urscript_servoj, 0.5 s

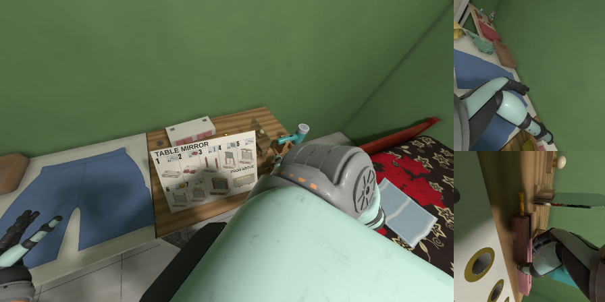R joints -38 31 11 94 -14 -52 51, 93 -637 17, -34 -62 -71, 87 -49 0, 19, tips 13 24 104, 17 55 105, 3 55 105. L joints -1 23 -17 141 26 -56 131, 406 108 363, 48 -88 1, -84 -46 29, 81, tips 13 10 103, 18 -89 104, 3 -89 105. Torso joints 328. Base. Head -51 50. Camera 62 -61 712, 36 -50 -79, -78 -63 4
servoj([-0.6619, 0.5419, 0.1928, 1.6481, -0.2520, -0.8990, 0.8987]) # right
rq_move(196) # right
set_thumb([0.013, 0.024, 0.104]) # right
set_index([0.017, 0.055, 0.105]) # right
set_middle([0.003, 0.055, 0.105]) # right
servoj([-0.0143, 0.4096, -0.3020, 2.4625, 0.4624, -0.9725, 2.2912]) # left
rq_move(0) # left
set_thumb([0.013, 0.010, 0.103]) # left
set_index([0.018, -0.089, 0.104]) # left
set_middle([0.003, -0.089, 0.105]) # left
set_torso([0.328])
set_base([0.000, 0.000, 0.0000])
set_head([-0.8928, 0.8769])

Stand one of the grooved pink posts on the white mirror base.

servoj([-0.7246, 0.5763, 0.2255, 1.7773, -0.1488, -0.9768, 0.8725]) # right
rq_move(242) # right
set_thumb([0.015, 0.043, 0.097]) # right
set_index([0.017, 0.043, 0.102]) # right
set_middle([0.003, 0.047, 0.103]) # right
servoj([-0.0174, 0.4100, -0.3032, 2.4591, 0.4598, -0.9657, 2.2884]) # left
set_torso([0.330])
set_base([0.000, 0.000, -0.0002])
